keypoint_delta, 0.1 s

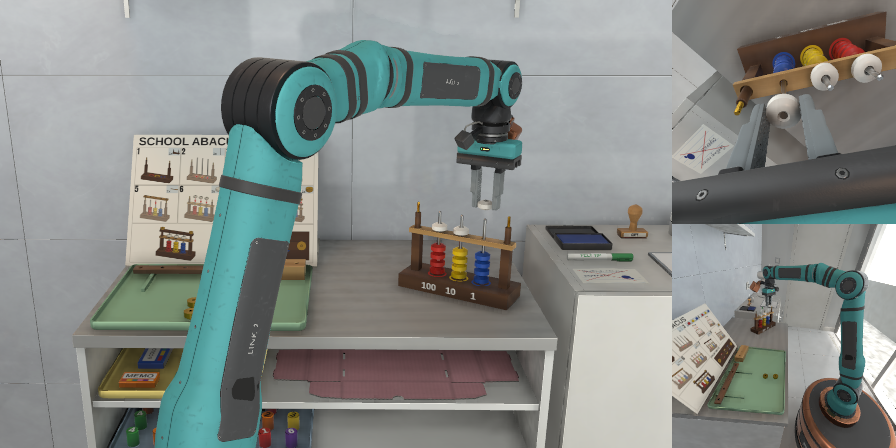R 286 402 1364, 0 100 0, -86 0 52, 29. Camera 599, 0 31 95, 100 0 0

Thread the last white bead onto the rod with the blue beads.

R500523500476499516525499486
